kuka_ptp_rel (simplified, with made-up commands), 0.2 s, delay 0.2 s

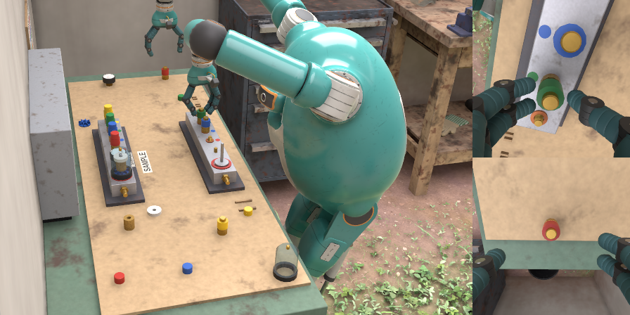R joints 120 97 -119 81 112 -76 -14, 452 -549 120, 0 0 -100, 97 25 0, 90, tips 0 -54 146, 12 53 147, -12 53 147. L joints 128 21 -93 97 -68 70 120, 345 -115 105, 0 0 -100, 91 41 0, 30, tips 0 24 145, 12 -23 146, -12 -23 146. Torso joints 457. Base. Camera 444 1580 973, -11 -85 -52, -99 10 5

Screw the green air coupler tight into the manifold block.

R: GRIP(90.0)
L: PTP_REL {A1 0.18, A2 -0.10, A3 -0.33, A4 -0.07, A5 0.18, A6 -0.28, A7 2.49}
L: GRIP(21.3)
L: SET_thumb({thumb_x 0.0, thumb_y -1.0, thumb_z 0.0})
L: SET_index({index_x 0.0, index_y 1.0, index_z 0.0})
L: SET_middle({middle_x 0.0, middle_y 1.0, middle_z 0.0})
